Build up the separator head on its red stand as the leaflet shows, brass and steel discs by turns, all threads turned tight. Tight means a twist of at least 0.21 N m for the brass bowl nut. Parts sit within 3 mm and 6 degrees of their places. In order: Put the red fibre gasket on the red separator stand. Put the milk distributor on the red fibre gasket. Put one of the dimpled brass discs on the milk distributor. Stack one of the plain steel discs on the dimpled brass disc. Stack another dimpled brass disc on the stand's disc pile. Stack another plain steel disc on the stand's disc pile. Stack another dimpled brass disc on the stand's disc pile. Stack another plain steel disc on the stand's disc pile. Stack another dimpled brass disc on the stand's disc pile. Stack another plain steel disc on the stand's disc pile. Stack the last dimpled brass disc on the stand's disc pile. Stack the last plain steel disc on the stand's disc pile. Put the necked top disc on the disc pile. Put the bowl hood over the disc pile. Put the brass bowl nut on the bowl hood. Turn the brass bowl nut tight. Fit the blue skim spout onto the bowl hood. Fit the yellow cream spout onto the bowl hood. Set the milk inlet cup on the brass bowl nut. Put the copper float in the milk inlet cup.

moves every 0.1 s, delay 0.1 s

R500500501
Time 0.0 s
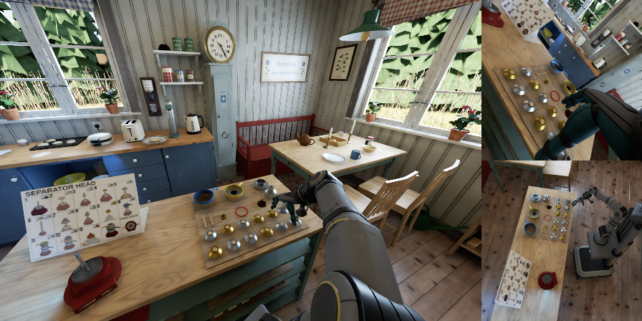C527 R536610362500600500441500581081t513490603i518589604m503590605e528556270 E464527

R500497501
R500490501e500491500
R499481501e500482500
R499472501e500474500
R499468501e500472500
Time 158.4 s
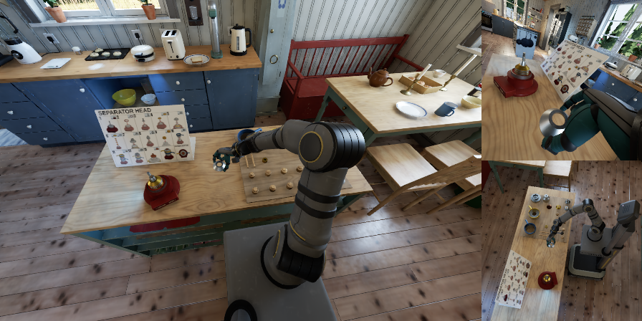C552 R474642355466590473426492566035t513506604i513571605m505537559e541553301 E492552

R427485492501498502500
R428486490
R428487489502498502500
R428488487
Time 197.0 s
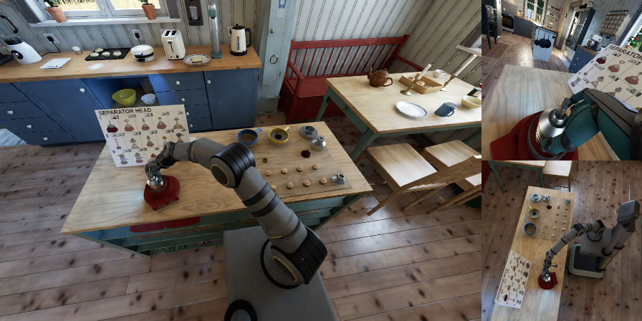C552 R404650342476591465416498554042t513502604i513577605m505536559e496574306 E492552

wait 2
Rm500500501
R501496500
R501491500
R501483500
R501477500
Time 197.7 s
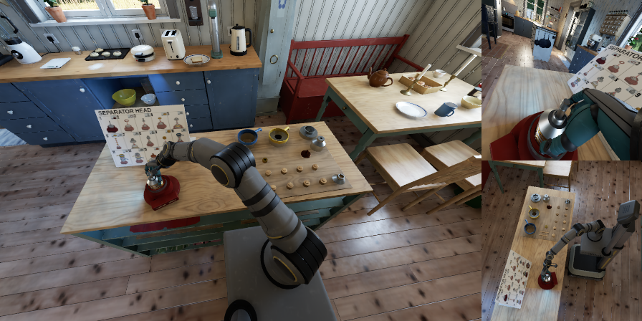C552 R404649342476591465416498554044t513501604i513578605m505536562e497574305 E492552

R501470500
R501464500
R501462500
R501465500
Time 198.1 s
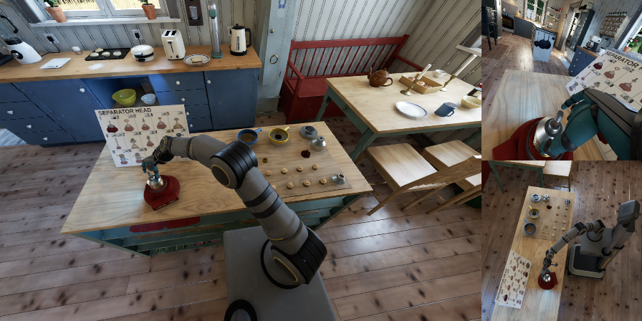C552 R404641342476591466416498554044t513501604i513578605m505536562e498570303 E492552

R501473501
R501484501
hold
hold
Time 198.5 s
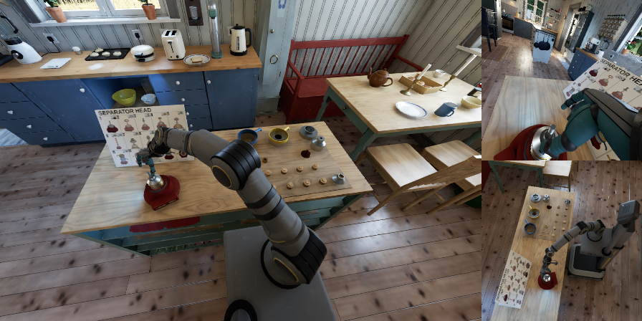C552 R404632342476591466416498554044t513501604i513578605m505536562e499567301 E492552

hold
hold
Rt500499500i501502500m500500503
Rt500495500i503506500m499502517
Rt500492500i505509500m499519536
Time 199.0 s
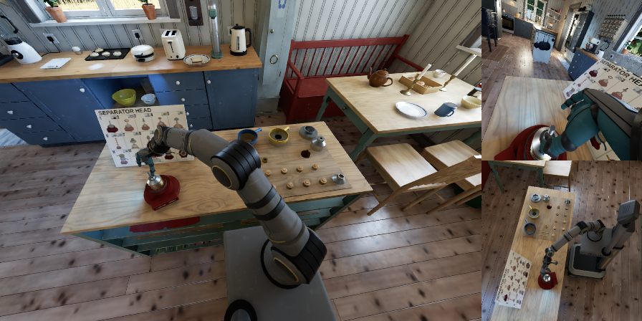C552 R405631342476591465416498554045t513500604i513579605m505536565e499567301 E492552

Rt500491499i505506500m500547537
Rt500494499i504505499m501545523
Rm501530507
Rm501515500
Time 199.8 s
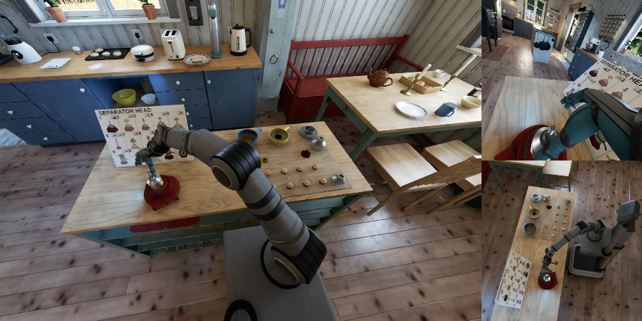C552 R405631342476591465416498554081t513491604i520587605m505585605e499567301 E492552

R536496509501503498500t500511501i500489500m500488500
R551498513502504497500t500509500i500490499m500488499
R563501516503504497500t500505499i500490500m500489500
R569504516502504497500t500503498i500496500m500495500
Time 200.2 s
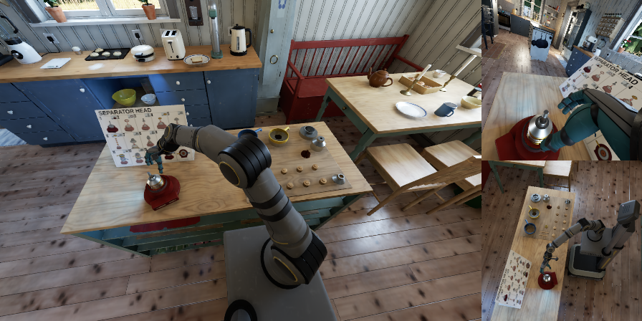C553 R415635345477592468418499557053t513504606i520571605m505570605e502566299 E492552

R572506516502504497500t500508499i500495500m500496500
R573507515502505496500t500500499i500498500m500499500
R574507515503505496500t500501500i500496500m500497500
R574508514503505496500t500504500i500498500m500499500
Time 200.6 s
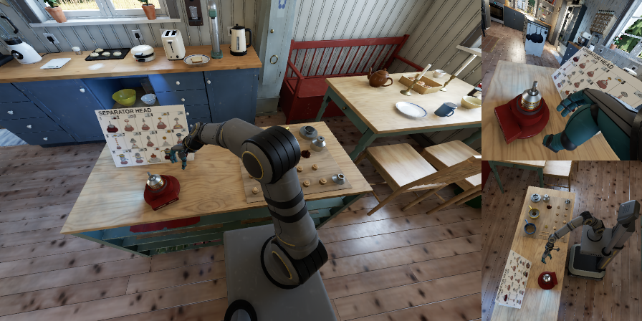C553 R437637351478593471421500561045t513508604i520566605m505565605e514559298 E492552

R574508513502505496500t500504500m500499500
R574509512502504496500t500504500i500499500m500499500
R574509512502504496500t500501500i501500500m500501500
R574509511502504497500t500502500i500501500m500501500
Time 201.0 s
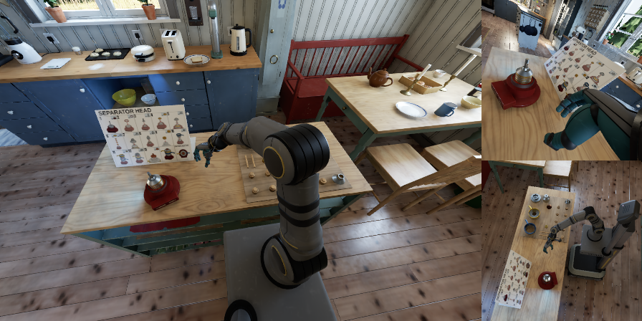C553 R461639355480595476424501565039t513512604i520564605m505564605e523554294 E492552

R574510510502505497500i500501500
R573510509502505497500
R573510508502505496500
R574510508503505496500
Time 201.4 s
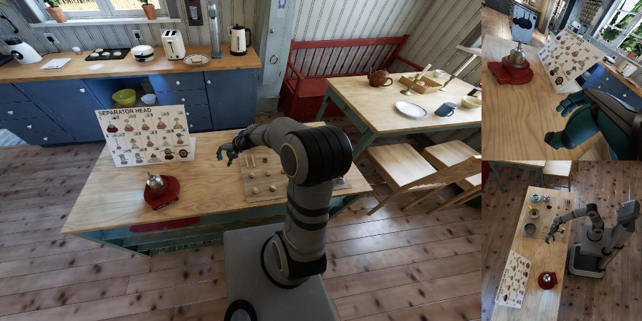C553 R484643359482596479428501569039t513513604i520565605m505565605e530552292 E492552

R574510507502505496500
R574510507502505496500
R573510506502505496500
R573510505503504497500
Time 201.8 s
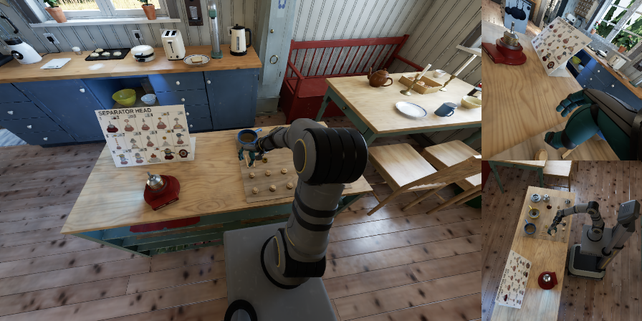C553 R505646361484597483431502573039t513513604i520565605m505565605e535551291 E492552

R573511504503504497500
R574511503503505497500e513506510
R574510502502505496500
R573510501502505496500
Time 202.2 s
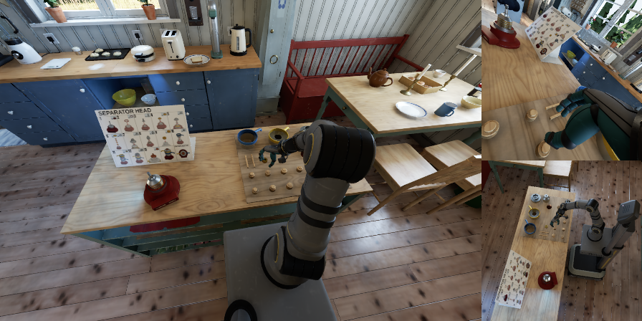C553 R532649363487598487436501577039t513513604i520565605m505565605e540553293 E492552

R574510501502505496500
R573511500503505496500
R573511499503505496500
R573511498503505496500
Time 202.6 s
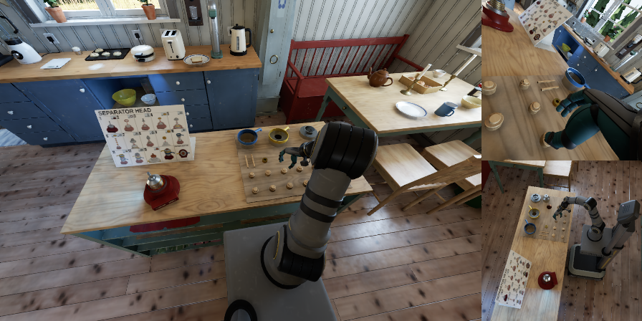C552 R557649363490599490440502580039t513513604i520565605m505565605e546552298 E492552

R574511498502505496500
R574511497502505497500
R573512496503505497500
R573511495503505497500
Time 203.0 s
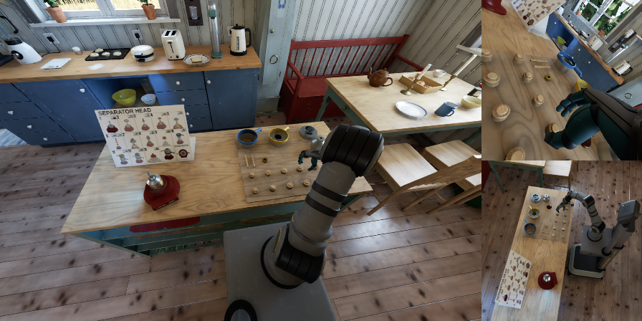C552 R581652362493600493445502583039t513513604i520565605m505565605e555557302 E492552

R572511495503505496500
R573511494503505496500
R572512493503505496500
R572512492503505496500
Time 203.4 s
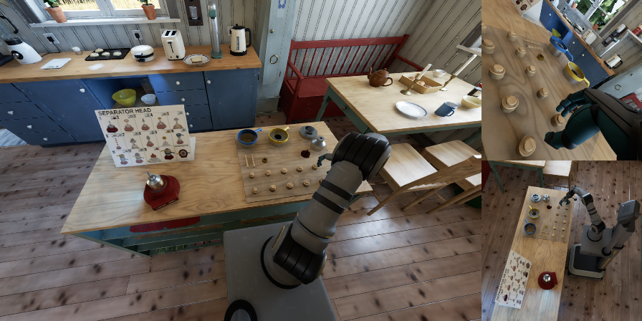C552 R604656361496600497449501586039t513513604i520565605m505565605e566565306 E492552

R565510492502505496500
R555508493502504497500
R536505496
R519503498
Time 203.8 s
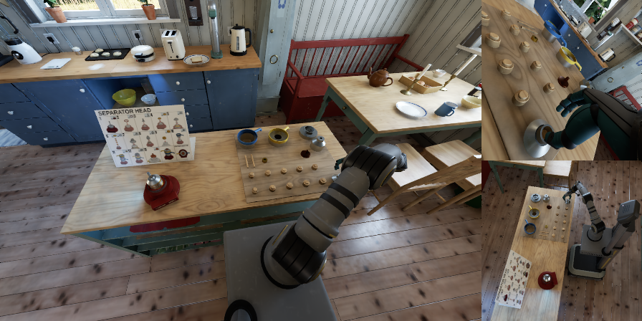C552 R625659359499600499454500589039t513513604i520565605m505565605e577576306 E492552

hold
hold
hold
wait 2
R499500500
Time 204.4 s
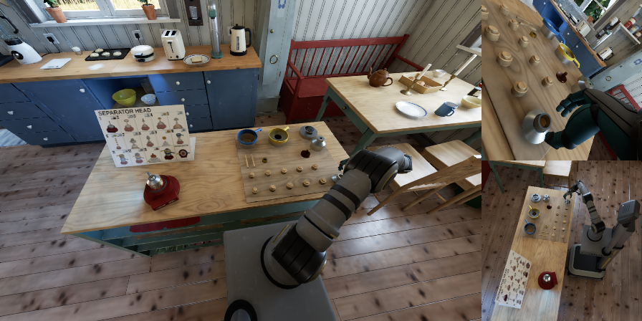C552 R628660358500600500454500589039t513513604i520565605m505565605e580579305 E492552

R498500500
hold
hold
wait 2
R497507499
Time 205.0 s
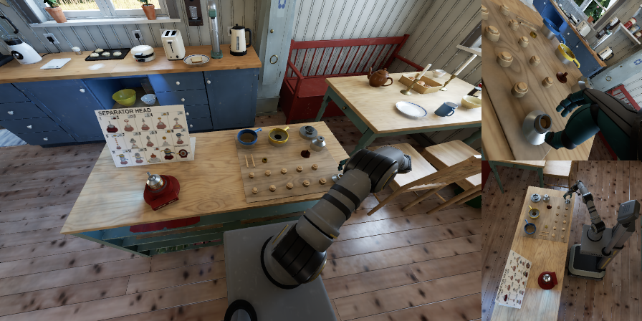C552 R627660358500600500454500589039t513513604i520565605m505565605e579579305 E492552

R494515497
R493522496e499504504
R494522497500501500500e499505504
R496516498
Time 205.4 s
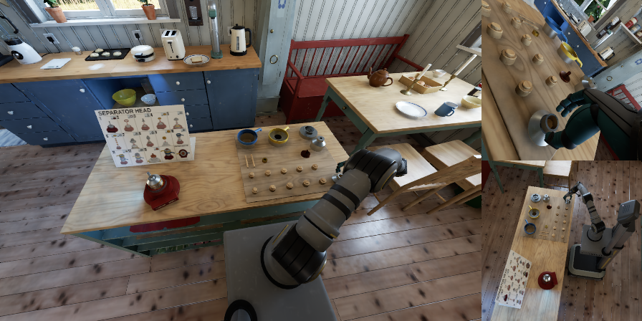C552 R626665357500600500454500589039t513513604i520565605m505565605e579579306 E492552

R498508500
hold
hold
R500500500
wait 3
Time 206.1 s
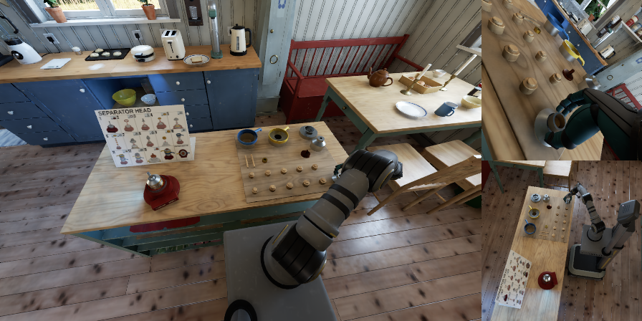C552 R625668357500600500455500589039t513513604i520565605m505565605e579581307 E492552

R500500500
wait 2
Rt500505500i500495500m500495500
hold
Ri500495500m500495500
Rt500504500i500494500m500495500
Ri500494500m500495500
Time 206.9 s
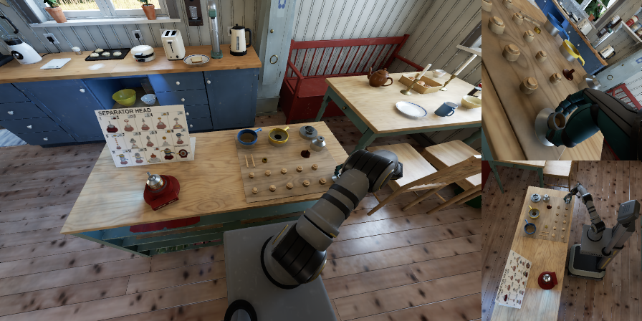C552 R625668357500600500455500589030t513518604i520560605m505560605e579581307 E492552

Rt500501500i500494500m501500500
Ri500499500m500499500
Rt500505499i499498499m500497499
Rt500508499i499497499m499496499
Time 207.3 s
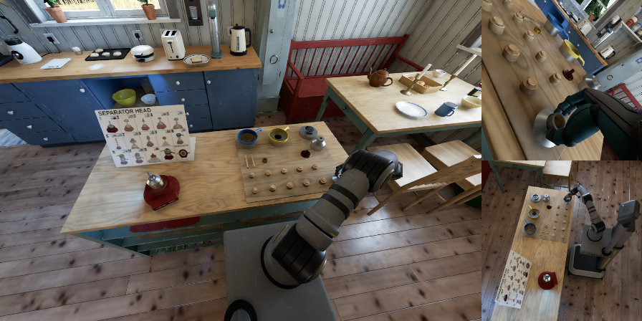C552 R625668357500600500455500589026t513518605i520555606m506558605e579581306 E492552

R500500500
Rt501508499i500496499m500496499
Rt501509498i500495499m500495498
Rt501509498m500494498
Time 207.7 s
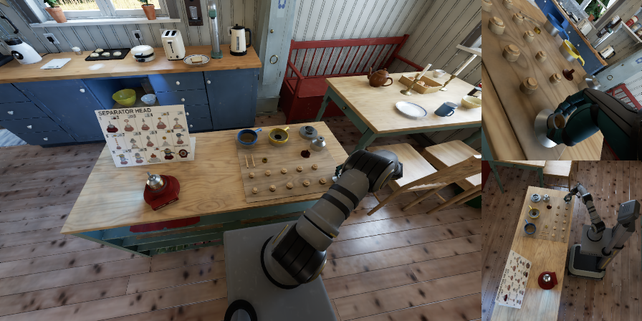C552 R625668357500600500455500589024t513520605i520555605m505558605e579581307 E492552

Rt501510498i499495499
Rt501511498i499494499
Ri499494498
R500499500
R499492500t501511497
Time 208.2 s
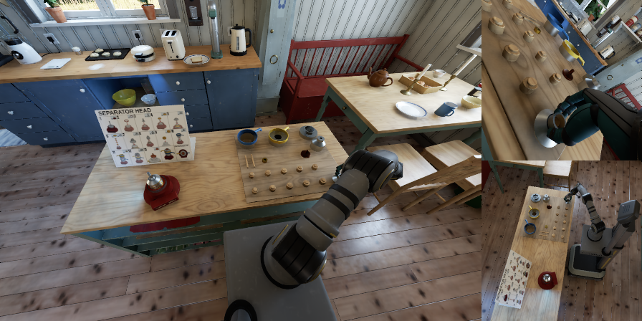C552 R626668357500600500455500589023t513520605i520554606m505557605e579581306 E492552

R499483500
R495479501500499499500t501508498i499496499m500496499
R488479502
R473481504500497500500
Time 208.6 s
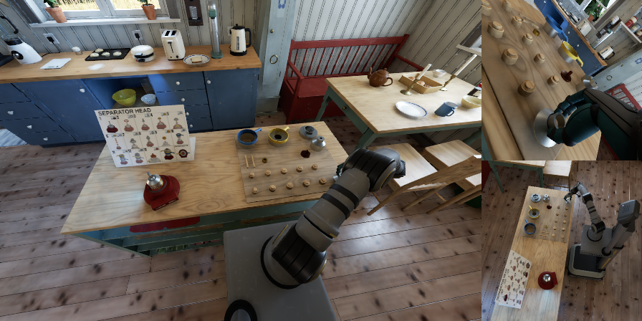C552 R625664357500600500455500589022t513520604i520555605m505556605e578578306 E492552

R458482506500496500500i499495499
R444483507500494501500
R436483508500493500500t501509498i499494498
R431484507500493501500t501510498m500495499
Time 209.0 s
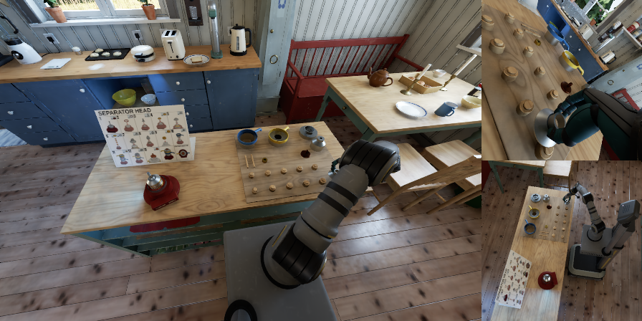C552 R614658358501600500452500587023t513520604i520555606m505556605e571569305 E492552

R430484507500493500500t501511497i499494498
R429485506499493501500t501511498
R429485505499493500500
R429486504499493501500m500495498
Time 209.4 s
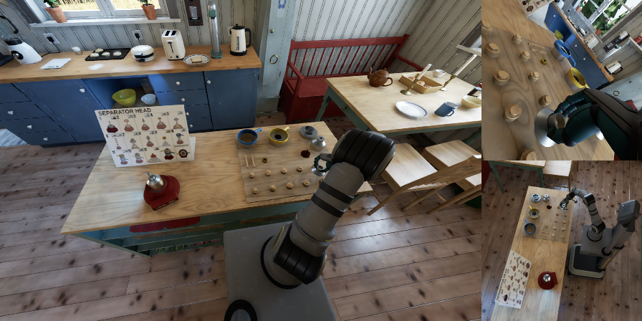C552 R595654360501600501446500584022t513520604i520555605m505556605e560559301 E492552

R428486504500493500500
R429486503500493501500
R428487503500493500500
R429487501500493501500
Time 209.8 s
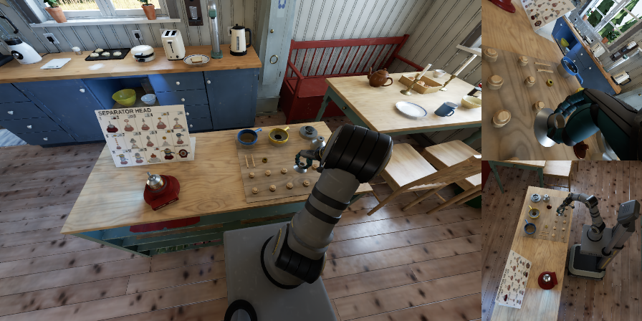C552 R569648362501600500439500579022t513520604i520555605m505556605e550551295 E492552

R429487501500493500500
R429487500499493501500
R429488500499493500500
R428488499500493501500
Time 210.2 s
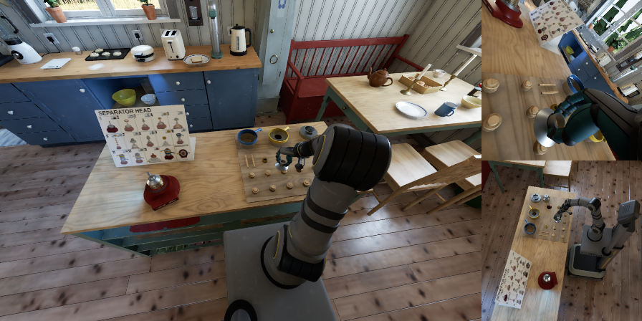C552 R546644362501600500433500574022t513520604i520555605m505556605e543547289 E492552

R429488498500493501500
R429488497500494501500
R429489496500494500500
R428489496500493500500
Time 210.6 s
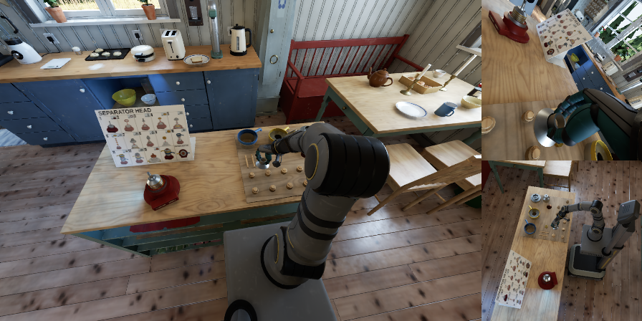C552 R523641361500600500428500569022t513520604i520555605m505556605e538545284 E492552

R428489495500493500500t501508498i499496499m500497499
R429489494500493501500i499495499
R429489494500493501500
R430490493500493501500
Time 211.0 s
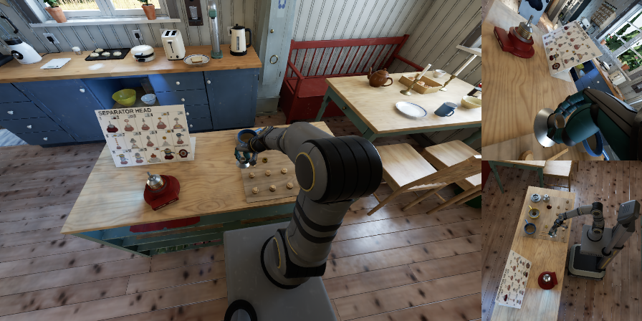C552 R500637359501600500423501563023t513520604i520555605m505556605e534545283 E492552

R429490493500493500500
R429490491500493500500
R429490490500494501500
R429490489500494501500
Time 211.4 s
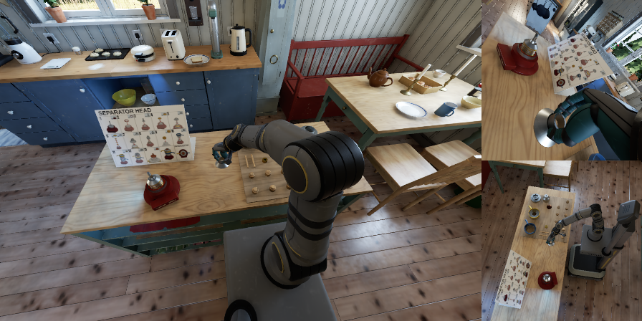C552 R477634357501600500418501557023t513520604i520555605m505556605e529546285 E492552

R429491489500493501500
R429491488501493501500e470510509
R430492488501493501500t502509499m500496499
R430493486501494501500t502510498
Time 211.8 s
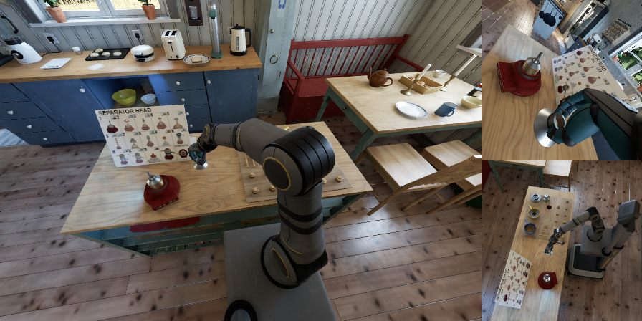C552 R454631353501600499414501551023t513520604i520555605m505556605e522548289 E492552

R430493486500493500500t502511497i499494498m500495498
R430494485500493500500t501511497
R431496485500493500500
R432498484500494501500
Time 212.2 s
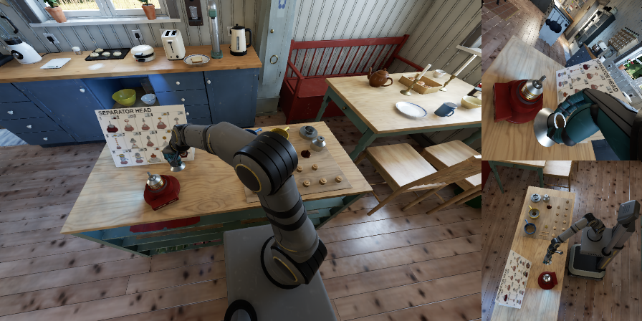C552 R431629348501600500410501544022t513520604i520555605m506556605e510554291 E492552

R436500484500494501500
R447504487500495501500
R460508490501496501500
R477516495
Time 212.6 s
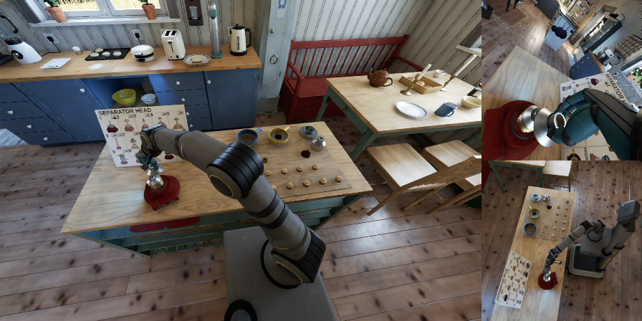C552 R410629343501600499407501538022t513520604i520555605m506556605e498563293 E492552

R489523497t501509498i499495499m500496499
R498530500500499501500t500508499m500497499
R501532500
R502525501
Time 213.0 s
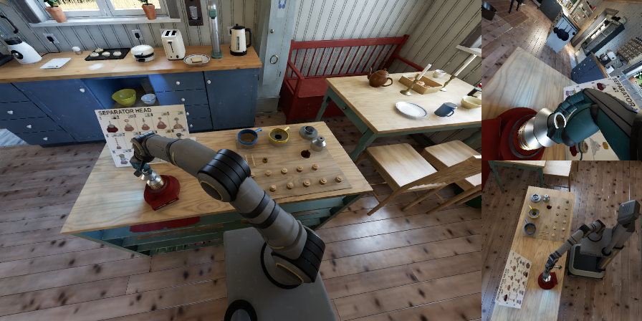C552 R404634342501600500407501536022t513520604i520555605m506556605e493568294 E492552

R501514501t501508498
hold
hold
R501499500
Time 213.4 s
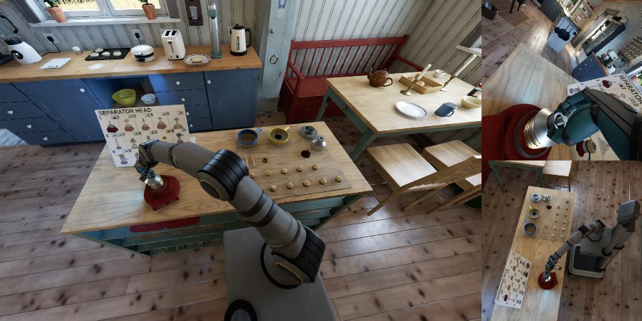C552 R404642342500600500407500536023t512520605i520555605m506556605e492570296 E492552

hold
R501499500503500500500
R501498499508500500500
R501499498511500500500
hold
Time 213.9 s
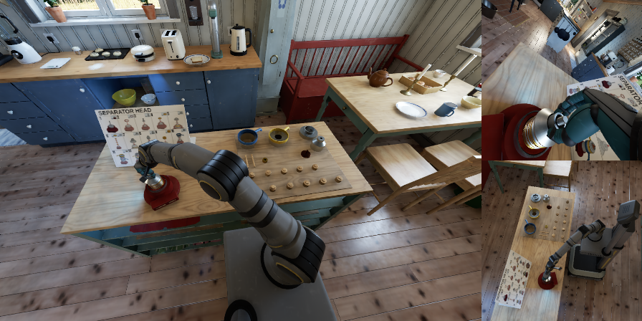C552 R404642342500600503407499536023t513520604i520555605m506556605e492569295 E492552

R501502500
R501503500
R501506501
R501506500
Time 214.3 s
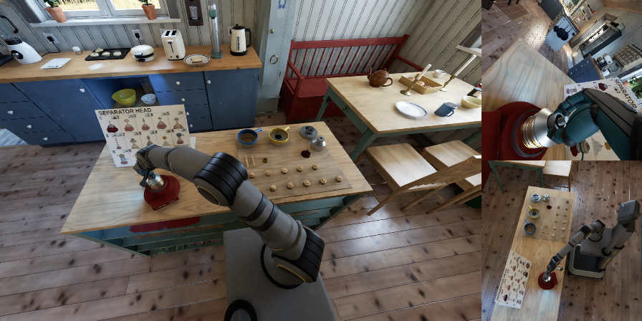C552 R404643342500599510407496535023t513520604i520555605m506556605e492568292 E492552

R501506500
hold
hold
hold
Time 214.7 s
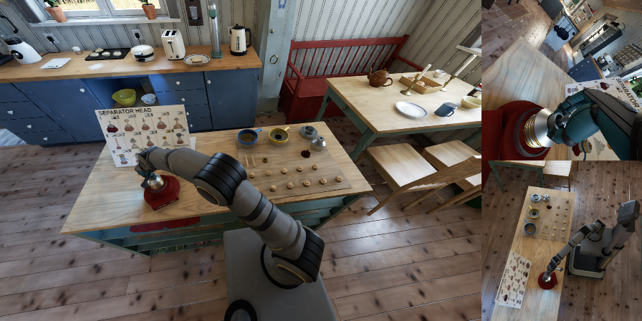C552 R404645341500599510407497535023t513520604i520555605m506556605e491568292 E492552

hold
hold
R502500501
hold
R502500502
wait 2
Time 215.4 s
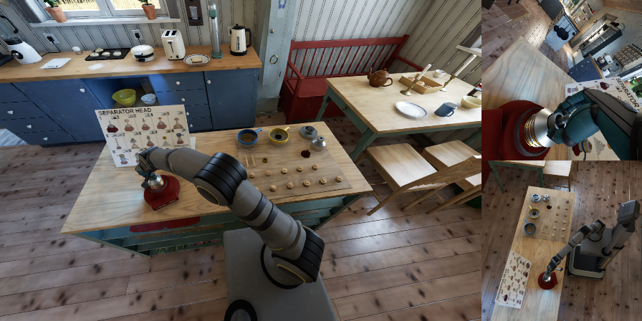C552 R404645342500599510407496535023t513520604i520555605m506556605e491568292 E492552

hold
Rt501506499i500497499m500498499
Rt500502500i500499500m500499500
Rt500499500i500501500m500501500
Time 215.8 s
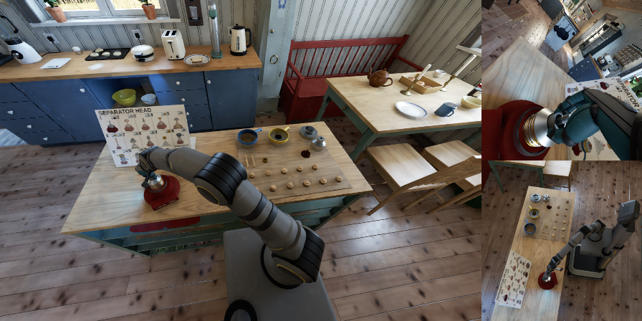C552 R404645342500599510407496535023t513520604i520555605m506556605e491568293 E492552

Rt500499500i500501500m500501500
Rt500498500i500502500m500502500
Rt500498500i500503500m500503500
Rt500495500i499507500m500506500
Ri499508500
Rt500498500i500505500
